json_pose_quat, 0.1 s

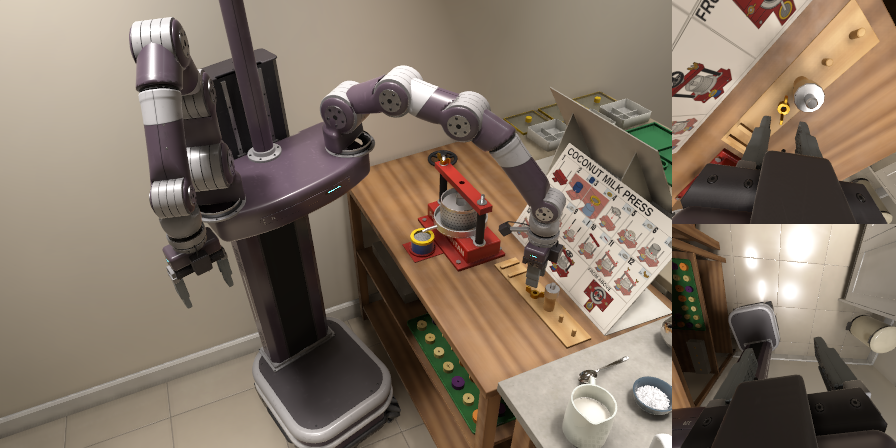R 282 -319 1098, 1 0 -100, -1 -100 0, 78. L 516 405 840, 0 0 -100, 32 -95 0, 36. Base. Camera 1081 -462 1831, -68 38 -63, 56 82 -11
{"right": {"position": [0.282, -0.319, 1.098], "rotation": [0.000, -1.000, 0.003, -0.004], "gripper": 0.078}, "left": {"position": [0.516, 0.405, 0.840], "rotation": [0.002, -0.987, -0.161, 0.001], "gripper": 0.036}, "base": [0.000, 0.000, 0.000]}

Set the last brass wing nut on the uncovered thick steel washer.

{"right": {"rotation": [0.001, -1.000, 0.003, -0.004]}, "left": {"position": [0.516, 0.405, 0.839], "rotation": [0.002, -0.987, -0.160, -0.001]}}
